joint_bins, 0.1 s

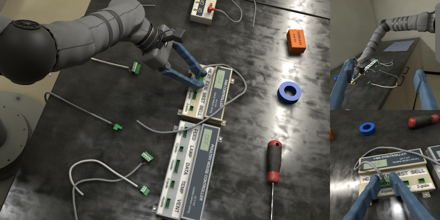R joints 101 40 -132 97 -163 71 92, 696 -354 903, 67 -35 -65, -46 -89 1, 19. L joints 19 20 19 139 -102 109 -77, 332 123 1189, 5 -100 -7, -92 -2 -38, 124. Camera 416 -922 1858, 16 46 -87, 97 -23 6

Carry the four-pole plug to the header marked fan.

128 128 128 128 128 128 128 0 128 128 128 128 128 128 128 255
